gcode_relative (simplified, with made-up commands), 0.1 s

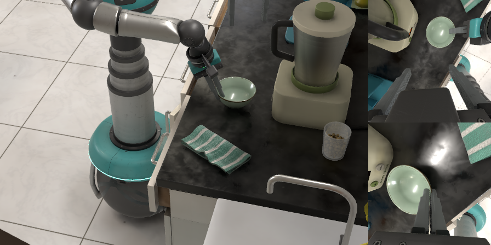R 437 190 54, 0 34 -94, 0 -94 -34, 2. L 363 288 236, 0 0 -100, 0 -100 0, 80. Camera 1689 -198 1130, -72 17 -67, 24 97 -2

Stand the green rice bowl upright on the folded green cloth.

T1 G91 G1 X-0.1 Y-0.8 Z9.2 A0.0 B0.0 C0.0 S0.0
